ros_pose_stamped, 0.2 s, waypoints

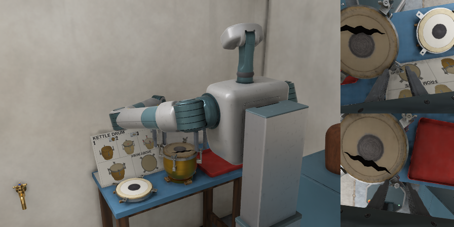R 482 -90 203, 0 0 -100, 0 -100 0, 46. L 657 81 202, 0 0 -100, 2 100 0, 46. Base. Camera -806 794 950, 83 -45 -33, -48 -88 -3
right_pose: {position: {x: 0.4817, y: -0.0897, z: 0.2028}, orientation: {x: -1.000, y: -0.002, z: 0.002, w: 0.000}}
right_gripper: {position: 0.0457}
left_pose: {position: {x: 0.6570, y: 0.0808, z: 0.2018}, orientation: {x: -0.010, y: -1.000, z: -0.002, w: 0.001}}
left_gripper: {position: 0.0458}
base: {forward: 0.0000, left: 0.0000, turn_left: 0.000}

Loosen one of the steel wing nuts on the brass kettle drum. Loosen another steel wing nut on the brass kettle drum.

right_pose: {position: {x: 0.4825, y: -0.0885, z: 0.2029}, orientation: {x: -0.998, y: -0.055, z: -0.001, w: 0.002}}
right_gripper: {position: 0.0002}
left_pose: {position: {x: 0.6559, y: 0.0808, z: 0.2027}, orientation: {x: 0.043, y: -0.999, z: -0.002, w: 0.002}}
left_gripper: {position: 0.0003}
base: {forward: 0.0003, left: -0.0007, turn_left: 0.000}
